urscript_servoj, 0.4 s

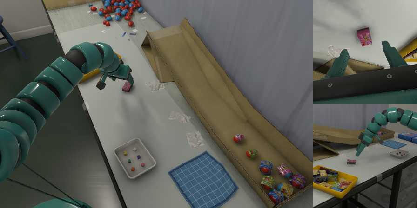R joints -14 8 -28 19 -43 -26 -18, 562 272 82, 33 34 -88, -71 70 0, 72. Torso joints 731. Camera 349 -479 732, 31 62 -72, 89 -45 -1
servoj([-0.2470, 0.1440, -0.4923, 0.3293, -0.7511, -0.4611, -0.3148])
rq_move(89)
set_torso([0.731])

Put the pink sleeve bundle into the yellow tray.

servoj([-0.1871, 0.1581, -0.4712, 0.2826, -0.6888, -0.4287, -0.2724])
